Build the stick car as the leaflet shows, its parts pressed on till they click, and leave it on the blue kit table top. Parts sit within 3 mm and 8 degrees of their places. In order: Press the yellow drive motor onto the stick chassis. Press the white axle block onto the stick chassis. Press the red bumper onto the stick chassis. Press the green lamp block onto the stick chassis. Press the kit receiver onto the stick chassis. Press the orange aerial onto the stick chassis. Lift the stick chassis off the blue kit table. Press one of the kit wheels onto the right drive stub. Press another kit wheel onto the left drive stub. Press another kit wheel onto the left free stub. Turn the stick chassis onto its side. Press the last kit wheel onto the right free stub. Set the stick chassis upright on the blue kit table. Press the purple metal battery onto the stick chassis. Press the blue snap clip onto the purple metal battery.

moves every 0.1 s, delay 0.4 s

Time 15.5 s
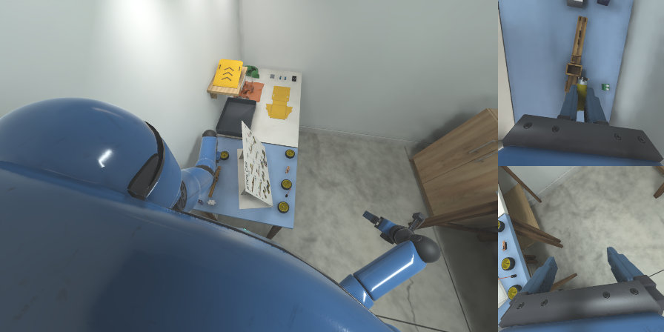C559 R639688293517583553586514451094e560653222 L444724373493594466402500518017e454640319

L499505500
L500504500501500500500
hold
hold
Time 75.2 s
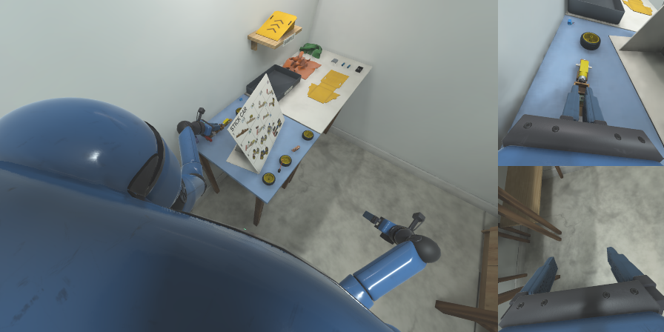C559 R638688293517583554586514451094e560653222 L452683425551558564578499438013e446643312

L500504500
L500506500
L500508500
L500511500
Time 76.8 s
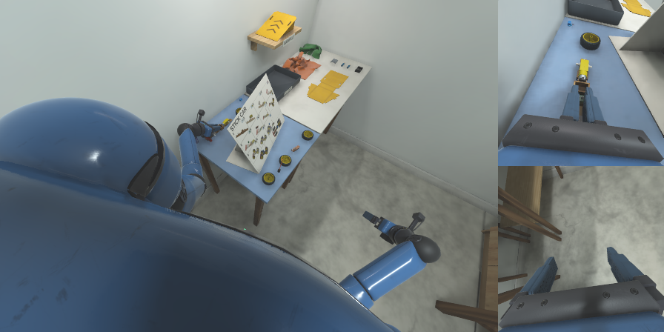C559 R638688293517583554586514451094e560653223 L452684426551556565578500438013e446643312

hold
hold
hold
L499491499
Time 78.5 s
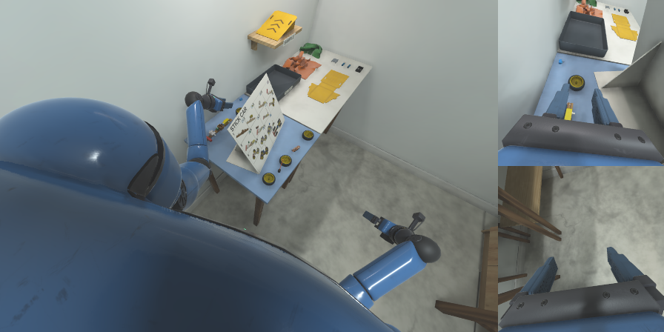C559 R638688293517583553586514451094e560653222 L471651440552556564577500436044e451636326

L528461524
L529461523501501500500
L531462520
L534464517501501500500
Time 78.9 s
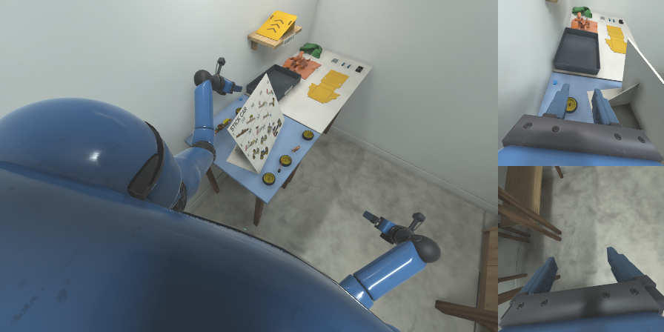C559 R638688293517583553586514451094e560653222 L484634451553556564576501435044e456626337

L541471508502501500500
L546478498502502500500
L550483490
L550486486501502499500
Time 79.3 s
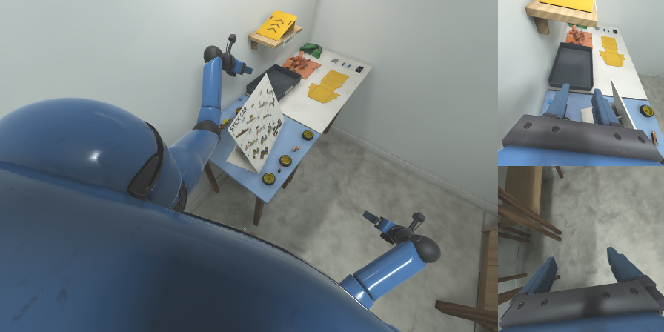C559 R638688293517583553586514451094e560653222 L499615462555555563575501434044e464607351

L550488485502502499500
L551489485502502500500
L551489484501502500500
L550489484501502500500
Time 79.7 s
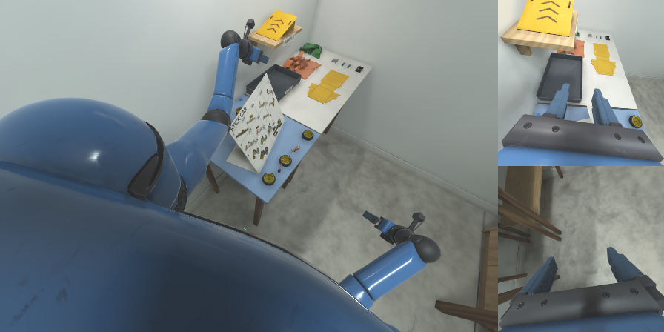C559 R638688293517583553586514451094e560653222 L517606462557553563573502432044e472604352

L549493482501502500500
L545500478501502500500
L532516472500502500500
L517531467499502500500
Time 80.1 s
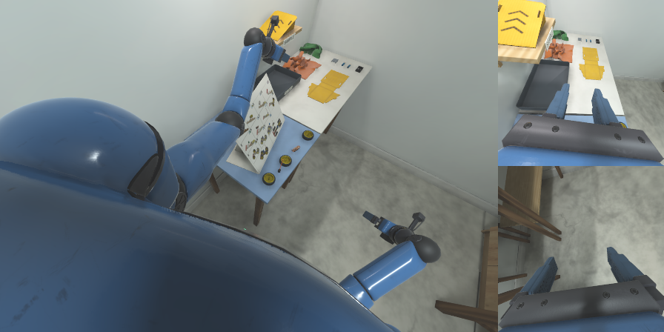C559 R638688293517583553586514451094e560653222 L542601454559552562571504430044e486603349

L506539466499502500500
L501542466499502500500
L500543466499502500500
L501543466499502501500
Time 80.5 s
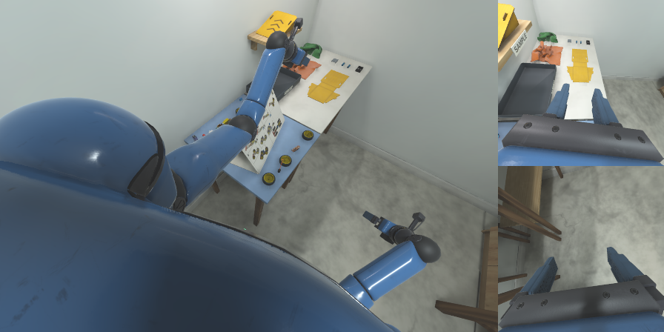C559 R638688293517583553586514451094e560653222 L558603446561551561569504428044e492606344

L501542467498502501500
L501543467
L500543467499502500500
L500543467498502501500
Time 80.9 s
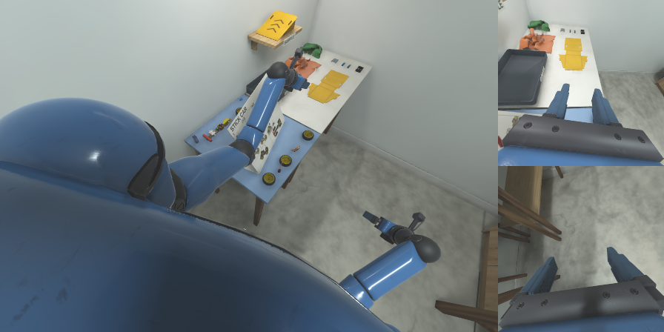C559 R639688293517583553586514451094e560653222 L560621430562552558567503426044e490624332

L501542467498502501500
L500542466
L500542466499502500500
L501541467498502500500
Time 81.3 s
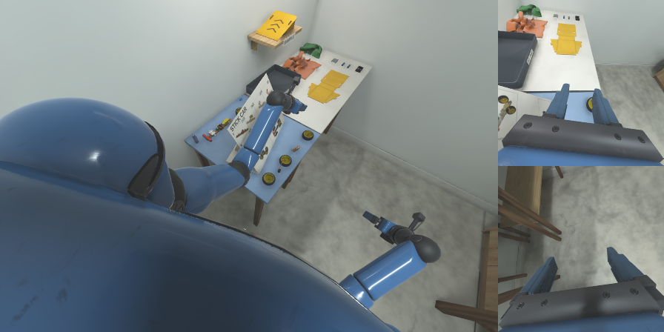C559 R638688293517583553586514451094e560653222 L561640416563554556565503424044e486636318

L500537471
L500532475499501501500
L500523482
L500515488499501500500
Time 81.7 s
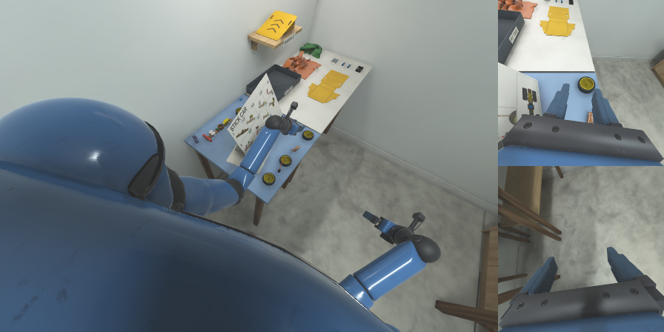C559 R638688293517583553586514451094e560653222 L561659401564556553563502422044e480645305

L500508493
L500504496
L500502499
L500501499
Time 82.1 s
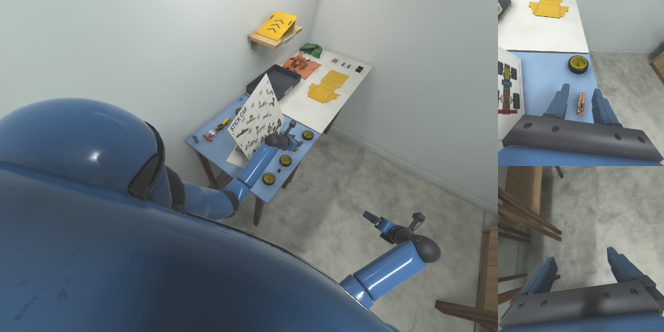C559 R638688293517583553586514451094e560653222 L561673390564557551562501421044e477649296

hold
hold
hold
hold
